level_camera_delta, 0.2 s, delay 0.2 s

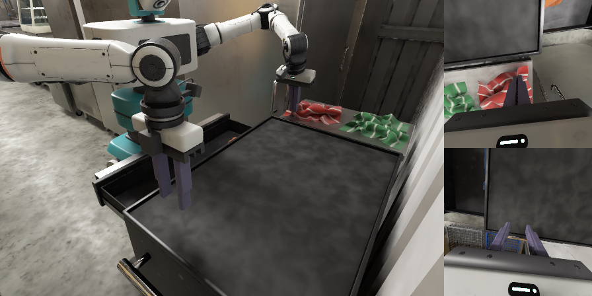R -94 341 366, 0 100 -1, 79 0 -61, 44. L 289 381 918, 18 95 24, -79 -1 61, 2. Base. Camera 1382, 0 53 85, 100 0 0

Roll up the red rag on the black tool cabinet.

R500500500 L490492448495500503498
